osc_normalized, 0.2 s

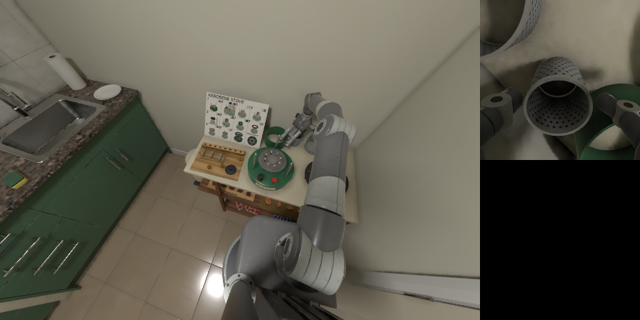R 804 -37 878, -1 2 -100, -71 70 2, 82, tips 0 -54 176, 30 123 158, 0 51 178, -30 124 157. Base. Camera 8 173 1709, 53 12 -84, 23 -97 0

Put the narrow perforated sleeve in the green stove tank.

[0.000, 0.000, 0.000, 0.000, 0.000, 0.014, 0.03, 0.000, 0.031, 0.000, 0.000, 0.000, 0.000, 0.000, -0.032, 0.001, 0.000, 0.000, 0.000, 0.000, 0.000, 0.000]
